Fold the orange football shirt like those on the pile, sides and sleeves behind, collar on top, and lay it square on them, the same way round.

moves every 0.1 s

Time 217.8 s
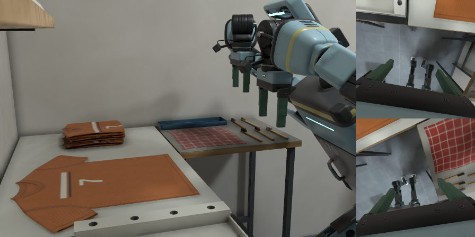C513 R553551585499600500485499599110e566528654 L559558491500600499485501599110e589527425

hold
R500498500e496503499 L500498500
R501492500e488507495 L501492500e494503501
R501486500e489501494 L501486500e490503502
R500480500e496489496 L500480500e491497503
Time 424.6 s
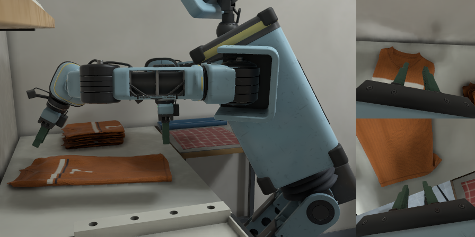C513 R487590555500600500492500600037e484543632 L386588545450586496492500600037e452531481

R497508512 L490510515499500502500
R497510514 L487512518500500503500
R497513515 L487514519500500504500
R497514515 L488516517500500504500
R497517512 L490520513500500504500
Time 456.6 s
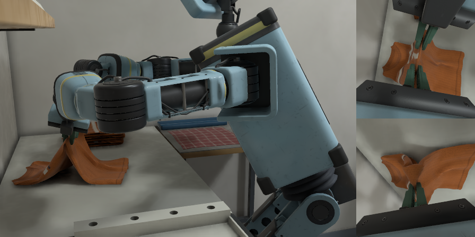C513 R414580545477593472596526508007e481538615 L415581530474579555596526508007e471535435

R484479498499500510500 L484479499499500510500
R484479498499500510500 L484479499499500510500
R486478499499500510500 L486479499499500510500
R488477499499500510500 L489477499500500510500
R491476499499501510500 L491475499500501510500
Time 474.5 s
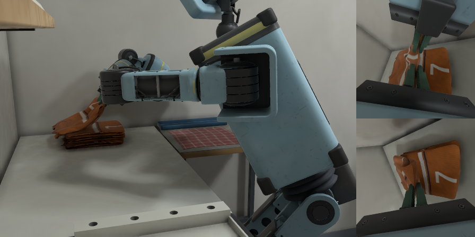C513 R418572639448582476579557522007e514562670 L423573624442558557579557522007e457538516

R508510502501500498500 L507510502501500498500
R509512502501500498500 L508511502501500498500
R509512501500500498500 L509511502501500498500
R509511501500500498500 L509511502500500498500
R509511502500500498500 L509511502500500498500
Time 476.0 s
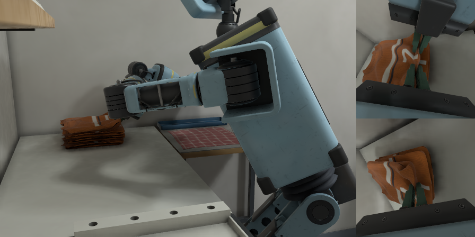C513 R432589641457587478584548524007e525567675 L437589627449562559585548524007e460548519

L503502500500500499500
hold
hold
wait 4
R501502500500500501500 L501501501500500501500
R502503501500500502500 L502503501
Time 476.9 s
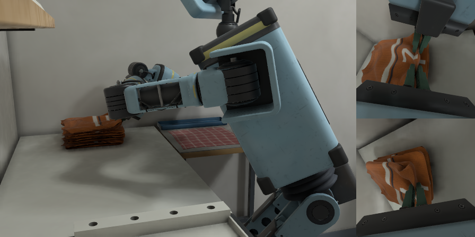C513 R433589641457588478585548524007e526568676 L437589627448562559585548524007e460549519

R503503501500500502500 L503504501499500502500
R504502501499500502508 L503502501499500502507
R504501501 L504501501
R504500501500500501516 L504500501500500500511
R503498501 L504499501
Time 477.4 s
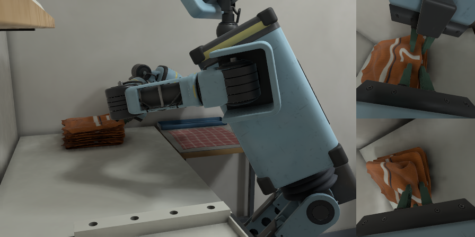C513 R435590642454586478583551524023e530569677 L439590628447561559583550524022e460549520

R504498501500500500508 L504499501500500500508
R505498501 L504498501
R505498502500500499504 L504498501500500500504
R504498502 L504497501
R504497501500500500500 L505496502
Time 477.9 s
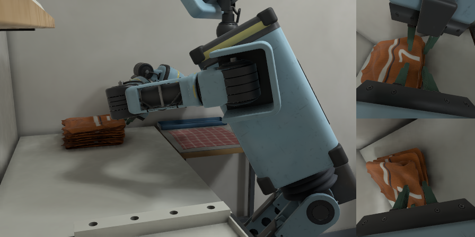C513 R437589643455586478583550524035e531568678 L441589628447561559583550524034e461549521

R506494501 L506494502
R508490502 L507491502
R508487503500500499500 L508487502500500499500
R508485503500500498500 L509484503501500498503
R509482503501500498500e498494502 L509482503501500498500
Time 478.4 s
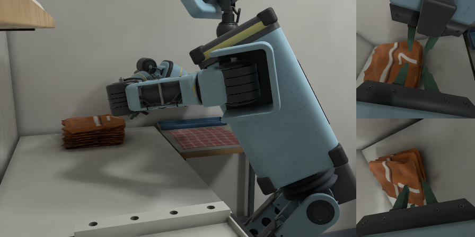C513 R441584644455587478584549524035e533565681 L445584630448562559584549524037e461547522

R508480503501500498500 L509481502500500498500
R507480501500500497500 L507479502500500498500e499486503
R505481501 L505480502501500498500
R502488501501500499500 L502488501
hold
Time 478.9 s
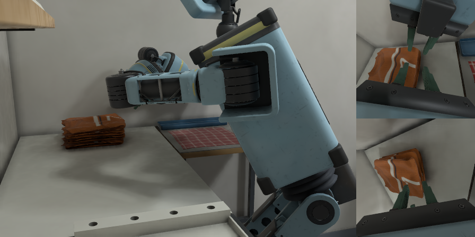C513 R444574645458588479585546524035e531562681 L449574631450563559586546524037e460542523

hold
hold
R498496499500500500503 L500497493498499499503
R496492499500500500506 L500492485497498497505
R493487498 L500487477496497496500
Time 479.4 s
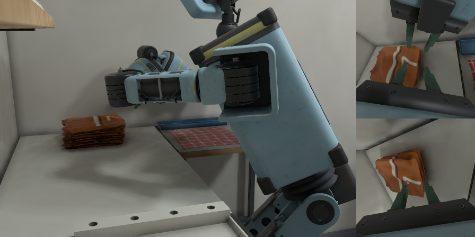C513 R444573645458589479585546524041e530561681 L449573629450564558586545524042e459540521

R491483498501501499500 L499484471494497495503
R490481498502501499500 L498481469493497495500e492482481
R489481498502501500505 L496481469493496495500e494481484
R488481498 L495480470492496494500e495481484
R487480498501500500503 L495479470491496494505
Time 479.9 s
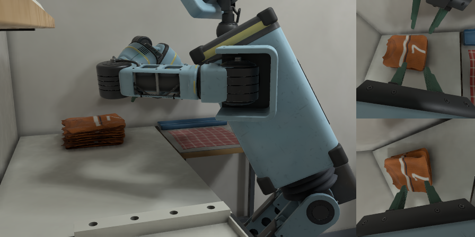C513 R438562644459589482586545524046e521556678 L447562611453576546588539525045e456531512

R487481498502500500500 L494481471489495494500
R487481498502501500503 L493480473488494494503
R487483498502501500500 L491481475488494494500
R487484498502501500503 L491482477488495494500
R487484498 L490483478487495494500
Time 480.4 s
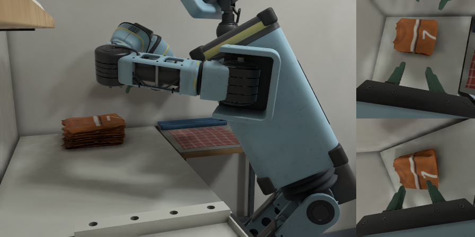C513 R431553642459590485587543525055e512549673 L443552597459588524590535525053e456522510

R487485498501501500503 L489483479487495494505
R487485498502501500500e489484493 L489482480488495494500e505480505
R487485498 L489483480488495495500e507475504
R490488498501501500500 L491485484490496496500e507476505
R492492498501501500500 L493489489492497497500e507480504
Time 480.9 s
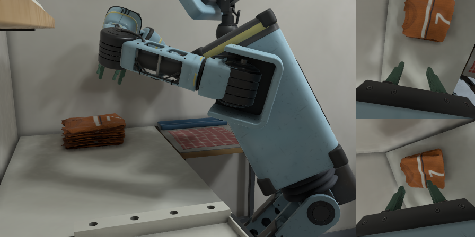C513 R424545641460591487587542525058e505542669 L438543586468595500591531526058e459511512

R495494500 L495493494e504487501
R499501500500500500503 L498501498499500499503e501497500
L500499500500500500500
hold
hold
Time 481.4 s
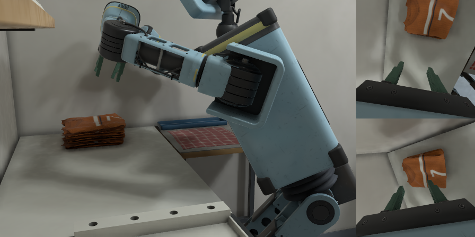C513 R423544641459590488587543525061e504540668 L437541585469595497592531526061e460507513

hold
hold
hold
hold
hold
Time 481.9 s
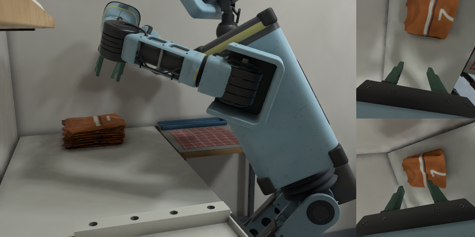C513 R423544641459590488587543525061e505540668 L437541585469595497592531526061e460507513

hold
hold
hold
hold
hold
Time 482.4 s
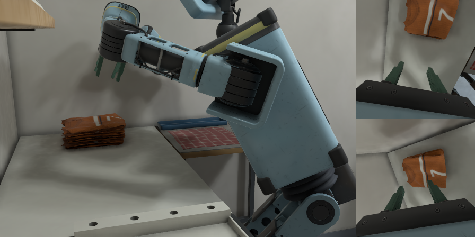C513 R423544641459590488587543525061e505540668 L437541585469595497592531526061e460507513

done
